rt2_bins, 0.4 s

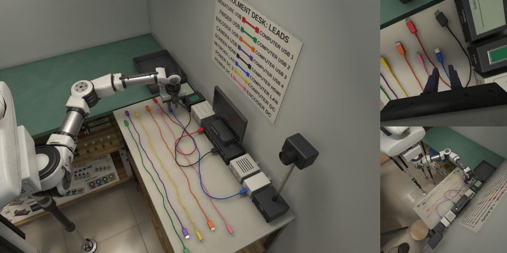R 793 273 57, 3 17 -99, 99 -12 1, 24. Base. Camera 444 -601 976, 30 59 -75, 89 -45 1

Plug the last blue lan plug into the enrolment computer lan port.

0 127 145 126 128 129 150 200 128 128 128
